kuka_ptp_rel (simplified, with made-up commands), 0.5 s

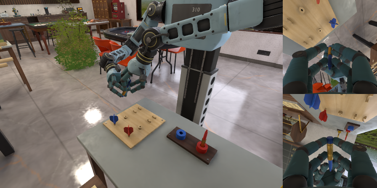R joints 15 36 -28 100 -83 53 6, 488 -62 146, 25 90 -36, -94 14 -30, 8, tips 19 -12 131, 19 12 130, -19 13 130, -19 -11 131. L joints 101 28 -111 102 93 -45 -143, 489 -19 190, 20 -42 -89, 76 -50 41, 13, tips 19 15 131, 19 -14 131, -19 -11 130, -19 11 130. Torso joints 746. Base. Camera 828 403 487, -59 -61 -53, -71 70 -2

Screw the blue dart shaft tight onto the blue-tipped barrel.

R: GRIP(0.0)
L: PTP_REL {A1 0.99, A2 1.16, A3 -1.69, A4 2.93, A5 -1.59, A6 1.96, A7 30.94}
L: GRIP(14.5)
L: SET_middle({middle_x 0.0, middle_y -5.1, middle_z 1.8})
L: SET_ring({ring_x 0.0, ring_y 3.0, ring_z 1.1})
